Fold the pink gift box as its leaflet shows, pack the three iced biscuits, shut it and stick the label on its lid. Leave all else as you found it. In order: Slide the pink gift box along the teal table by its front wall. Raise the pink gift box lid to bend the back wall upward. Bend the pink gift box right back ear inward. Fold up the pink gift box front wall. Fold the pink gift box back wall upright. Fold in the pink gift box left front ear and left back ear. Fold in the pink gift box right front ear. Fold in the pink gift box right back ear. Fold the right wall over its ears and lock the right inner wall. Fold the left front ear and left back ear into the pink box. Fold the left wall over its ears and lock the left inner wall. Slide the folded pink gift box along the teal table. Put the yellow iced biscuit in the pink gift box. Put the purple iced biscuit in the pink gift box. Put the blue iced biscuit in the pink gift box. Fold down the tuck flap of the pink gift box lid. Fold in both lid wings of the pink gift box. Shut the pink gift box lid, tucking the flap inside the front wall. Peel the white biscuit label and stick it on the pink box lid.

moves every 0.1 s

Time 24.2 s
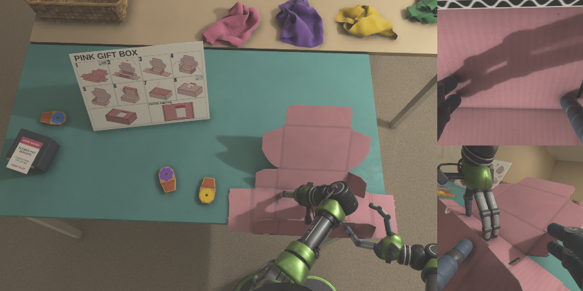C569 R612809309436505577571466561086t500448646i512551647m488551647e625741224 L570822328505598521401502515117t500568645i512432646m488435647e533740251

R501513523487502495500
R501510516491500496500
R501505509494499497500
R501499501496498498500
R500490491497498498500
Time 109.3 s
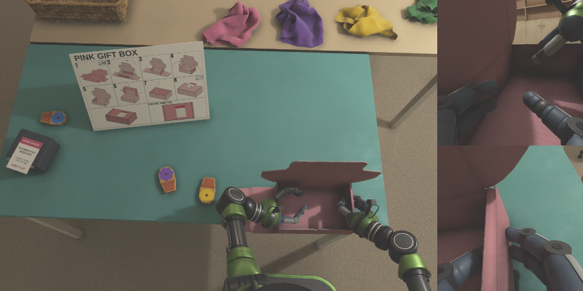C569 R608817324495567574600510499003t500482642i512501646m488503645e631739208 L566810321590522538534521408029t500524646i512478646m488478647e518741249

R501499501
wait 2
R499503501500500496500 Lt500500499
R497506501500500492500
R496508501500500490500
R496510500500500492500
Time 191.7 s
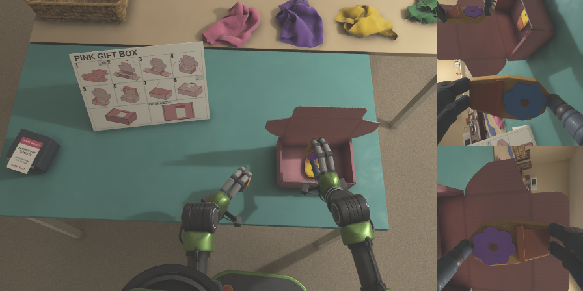C569 R575775350479523595495403522086t500448645i512551647m488551646e600741216 L518779327555545570468589468086t500550645i512448647m488447647e486736208

B501444511
B501448511
B501452510
B502457509
B501463507
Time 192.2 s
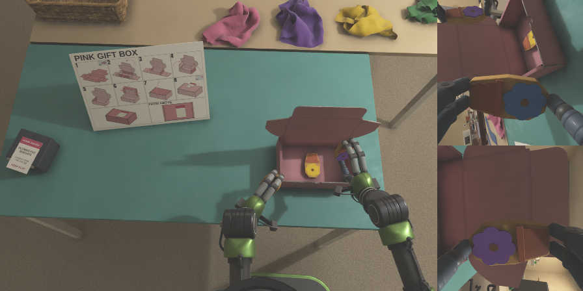C569 R596775350476522594495403522086t500448645i512551647m488551646e627741217 L539779325553545572469589467086t500550645i512448647m488447647e513736205

B501468506
B501473506
B501479505
B500485503
B500491501
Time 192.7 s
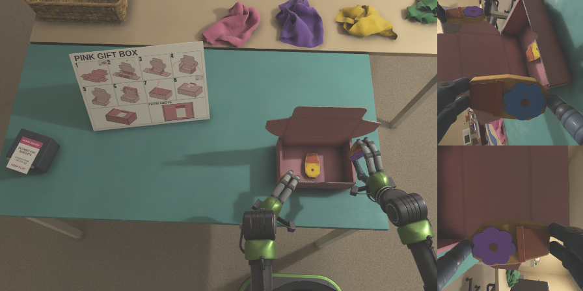C569 R605775350474522594494403522086t500448645i512551647m488551646e640741218 L549779324552545573470589466086t500550645i512448647m488447647e526736204

hold
hold
hold
hold
hold
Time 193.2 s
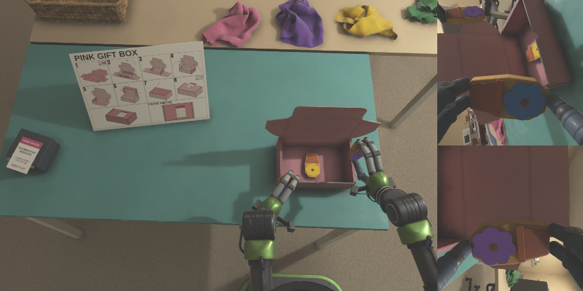C569 R605775350475523594494403522086t500448645i512551647m488551646e641741218 L549779324552545573470589466086t500550645i512448647m488447647e527736204

hold
R486502502503484487500 L511494508507514508500
R470504505506469475500 L521490518514529517500
R460508506508457465500 L528488524519540524500
R460513504508454462500 L528490525520543526500
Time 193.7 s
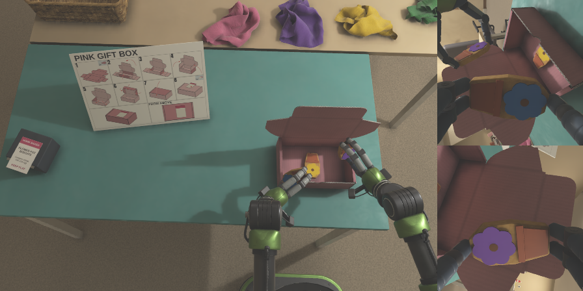C569 R595776351450527582462408507086t500448645i512551647m488551646e640741222 L556776330565546561446584494086t500550645i512448647m488447647e525738210

R465517500508453461500 L526493523519543527500
R471519496508453461500 L524496521519543529500
R478521492507453461500 L522501518517543531500
R485522491507454460500 L518506517516542532500
R493523492506454460500 L514514516513542533500
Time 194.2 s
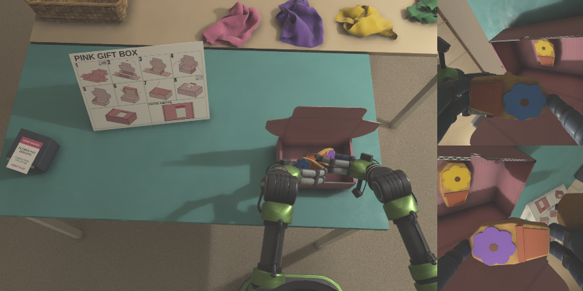C569 R584786349430557543429445457086t500448645i512551647m488551647e636742234 L566777338569566530431549553086t500550645i512448647m488447647e525741226

R500522494505454460500 L510521517512541534500
R506520496504454460500 L506526517509541535500
R512517497504454459500 L504529517508541535500
R519514500504454459500 L501530518506541536500
R524509504503454459500 L498528518505541537500
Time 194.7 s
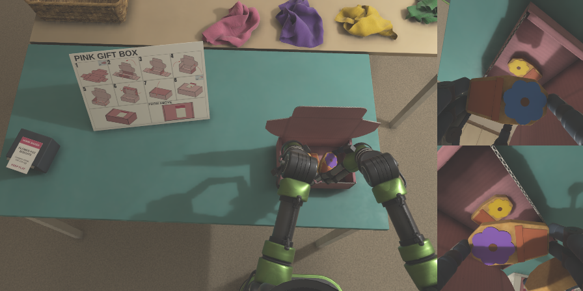C569 R589795347459591507455487412086t500447645i512550647m488550647e632741245 L567789346538593504463511592086t500550645i512448646m488446647e528742242

R529504510503454459500 L496523521504540537500
R529499514502457461500 L496518521504538535500
R522498512502470472500 L497511516503527525500
R512498506501485485500
hold
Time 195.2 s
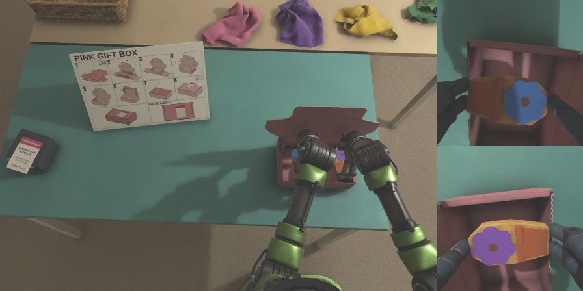C569 R599796352500600500497500400086t500447645i512550647m488550647e629739253 L565796353500600500502500600086t500550645i512448646m488447647e533740254

hold
hold
R500499499500500500500
hold
L500500500
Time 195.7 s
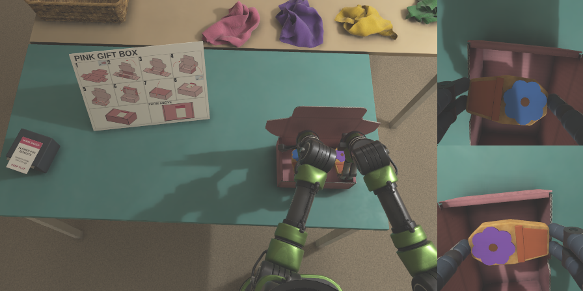C569 R599796352500600500497500400086t500447645i512550647m488550647e629739253 L565796352500600500502500600086t500550645i512448646m488447647e533740254

L499500500
hold
hold
hold
R499514503 L500514504500501500500
R499529508 L500529508
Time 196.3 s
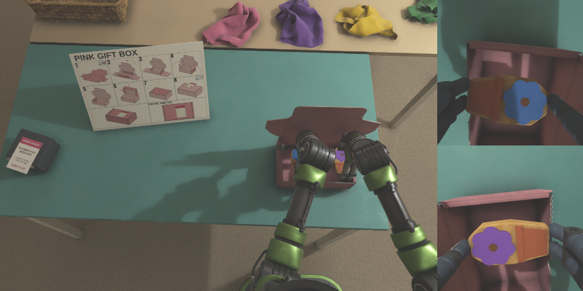C569 R599797352500600500497500400086t500447645i512550647m488550647e629739253 L565797353500600500502500600086t500550645i512448646m488447647e533740254

R499543510 L500543510
R500547509 L500547509
R500546505 L499546505
R500540502 L500540502
R500531499 L500531499
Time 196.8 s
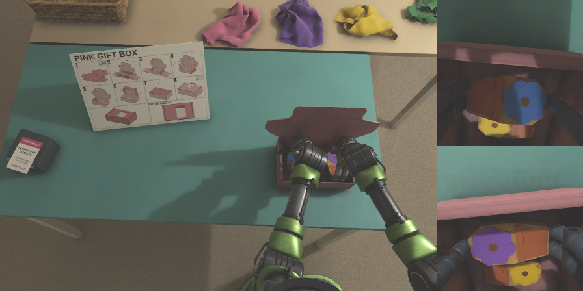C569 R599816356500600499497499400086t500447645i512550647m488550647e627738259 L564816356500600499503501600086t500550645i512448646m488447647e535738260

R500521498 L500522499
R500512498 L500512499
hold
hold
hold
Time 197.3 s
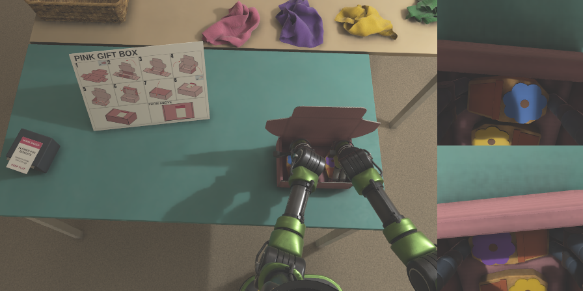C569 R599822355500600500497500400086t500447645i512550647m488550647e626737261 L565822357500600500503500600086t500550645i512448646m488447647e536738262

hold
hold
hold
L500499499500500500500
hold
hold
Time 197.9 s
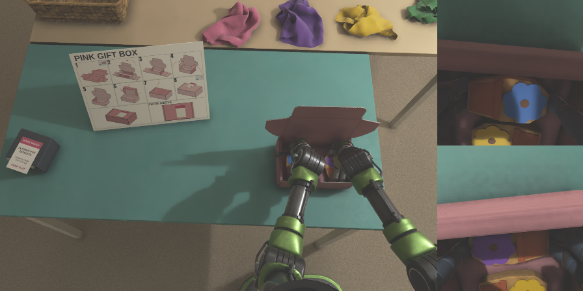C569 R599822355500600500497500400086t500447645i512550647m488550647e626737261 L565822357500600501503499600086t500550645i512448646m488447647e536738262

hold
L500499499
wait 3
Rt500507501i500496500m500496500 Lt500494500i500506500m500505500
Rt500502500i500499500m500499500 Lt500498500i500502500m500502500
Rt500499500i500501500m500501500 Lt500501500i500499500m500499500
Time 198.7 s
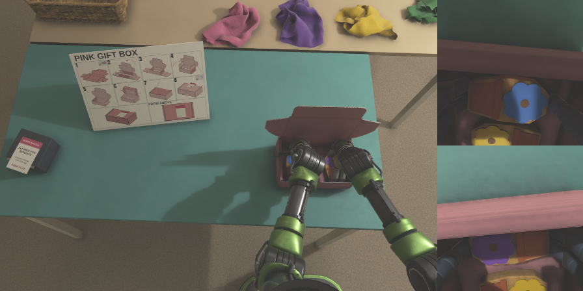C569 R599822355500600500497500400087t500447645i512551646m488551646e626737261 L565821357500600500503500600087t500551645i512447646m488446647e536738262

Rt500497500i500502500m500502500 Lt500502500i500498500m500498500
Rt500496500i500503500m500503500 Lt500503500i500496500m500496500
Rt500496500i500505500m500505500 Lt500505500i500495500m500495500
Rt500494500i500507500m500507500 Lt500509500i500495500m500494500
Rt500496500 Lt500507500m500498499
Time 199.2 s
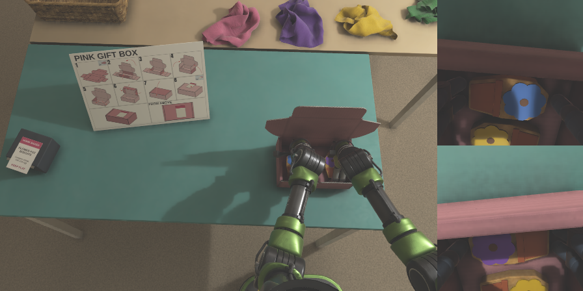C569 R599822355500600500497500400099t500441645i512557647m488557647e626737261 L565822357500600500503500600100t500558645i512442646m488440647e536738262

Rm500503500 Lm500500499
Lm500501500
R500500499 L500497499
R500502499 L499489499
R500504500 L499478498
L499463498
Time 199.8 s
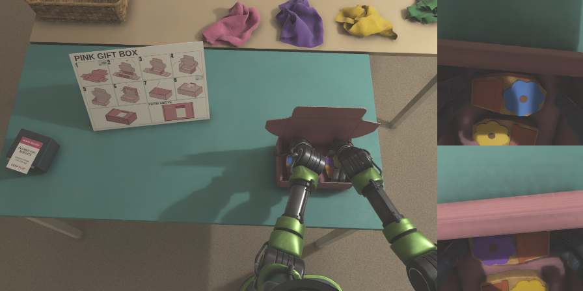C569 R599822356500600500497500400103t500440645i512560646m488560646e626737261 L565819357500600500503500600103t500560645i512441646m488441647e535738261

L499451496
L500443491
Ri500499501 L498443484500496499500
Rt500500501i500498501 L493454480504480493500
Rm500498501 L486467479509463485500
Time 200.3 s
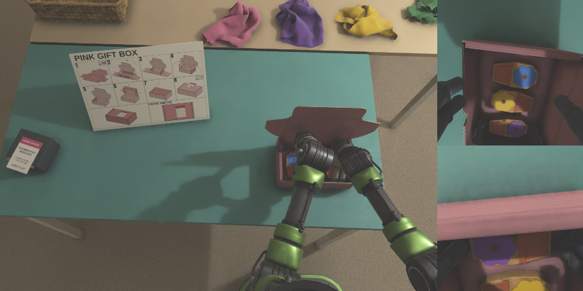C569 R599822356500600499497499400103t500440645i512560646m488560646e626737262 L564797352502600502497498600103t500560645i512441646m488441647e533740253

L483473482513452479500
Ri500497501 L482471488515449475500
L486465495515450472500
L489462500514451469500
Rt500502500m500497500 L494460505511452466500
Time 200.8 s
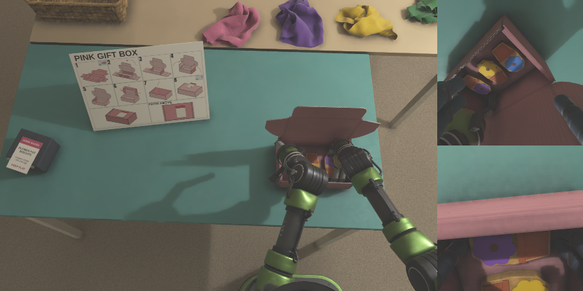C569 R599822356500600499497499400103t500440646i512560647m488560647e626737262 L558783348527591533430495571103t500560645i512441646m488441647e526742237

Rt500506501i500494501m500494501 L499459508507453463500
Rt500508501i500493501m500493501 L503460511503454461500
Rm500493501 L506461512499455460500
Rm500494501 L507464514496457459500
Rt500504500i500496500m500496500 L508467516494458458500
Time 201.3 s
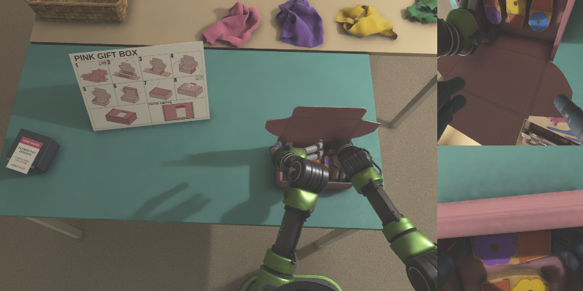C569 R598822356500600500497500400098t500443646i512558647m488557647e626737262 L559766353540568561410542512103t500560645i512441646m488441647e527742238

Rt500501500i500497500m500498500 L509473520492460456500
Ri500498500m500499500 L511478525491462454500
Rt500499500i500499500 L511484531490465452500
Rm500500501 L511488533490469455500
Rt500498500i500500501 L507493524492480469500
